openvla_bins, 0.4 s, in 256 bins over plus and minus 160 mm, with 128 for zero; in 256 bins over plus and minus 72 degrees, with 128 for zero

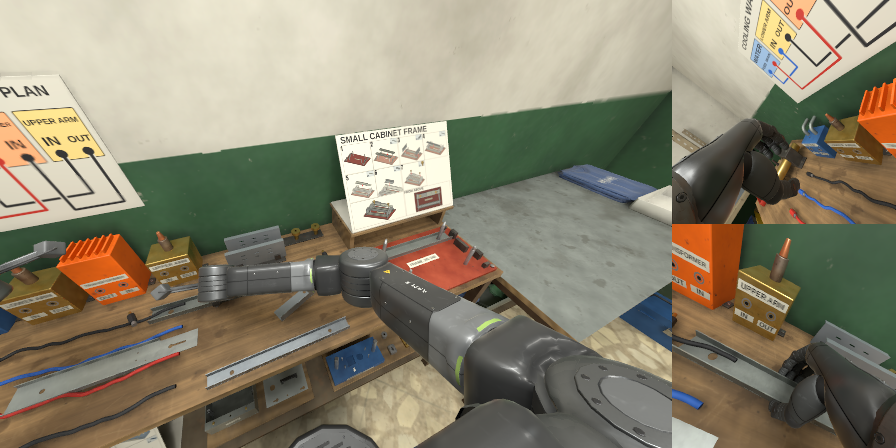R -345 203 645, -24 76 60, -37 -65 67, 36, tips 16 20 124, 21 71 125, 4 71 125, -13 71 121, -27 70 109. L -634 135 370, -54 64 55, 79 61 6, 45, tips 15 -17 124, 21 -76 126, 4 -77 125, -12 -77 122, -28 -79 109. Base. Head -22 39. Camera 589, 1 -77 -64

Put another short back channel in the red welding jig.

128 123 124 128 128 128 52 129 135 125 128 123 127 128 124 126 128 127 128 128 127 128 128 128 128 128 128 128 121 128 128 128 128 128 128 128 128 128 128 128 128 128 128 128 128 128 128 128 128
